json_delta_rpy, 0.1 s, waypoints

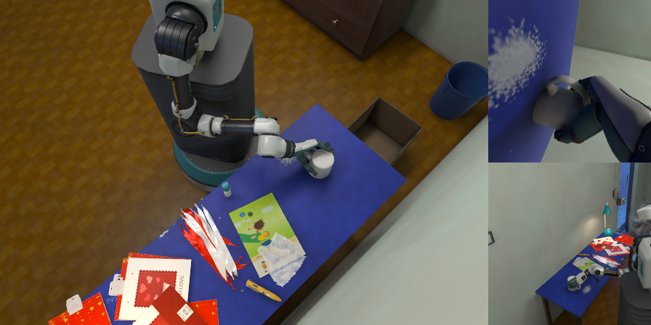R 521 -263 53, 79 -32 -53, 38 93 0, 73, tips 15 5 125, 21 93 126, 4 92 125, -13 91 122, -27 91 109. Camera 440 -782 1205, -15 36 -92, 96 28 -5

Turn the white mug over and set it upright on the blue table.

{"arm": {"position": {"x": -0.7, "y": -2.3, "z": 28.0}, "rotation": {"roll": 2.5, "pitch": 1.9, "yaw": -0.9}, "grip": 0.58, "thumb": {"thumb_x": 2.0, "thumb_y": 40.2, "thumb_z": -7.0}, "index": {"index_x": -0.7, "index_y": -25.1, "index_z": -0.9}, "middle": {"middle_x": 0.1, "middle_y": -12.9, "middle_z": -0.8}, "ring": {"ring_x": -0.1, "ring_y": -7.2, "ring_z": 0.0}, "little": {"little_x": 0.0, "little_y": -3.1, "little_z": 1.0}}}
